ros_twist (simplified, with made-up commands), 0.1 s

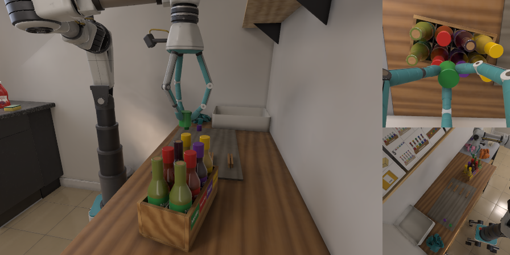R 362 -707 301, 0 1 -100, 74 67 1, 24, tips 0 -15 198, 17 11 199, -16 11 199. Base. Camera 301 -1200 427, 15 94 -30, 99 -15 1

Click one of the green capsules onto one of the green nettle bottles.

twist: {linear: {x: -0.039, y: -0.177, z: -0.029}, angular: {x: 0.00, y: 0.00, z: 0.00}}
gripper: {position: 0.009}
thumb: {thumb_x: 0.000, thumb_y: 0.000, thumb_z: 0.000}
index: {index_x: 0.000, index_y: 0.000, index_z: 0.000}
middle: {middle_x: 0.000, middle_y: 0.000, middle_z: 0.000}
cmd_vel: {linear: {x: 0.000, y: 0.000}, angular: {z: 0.00}}
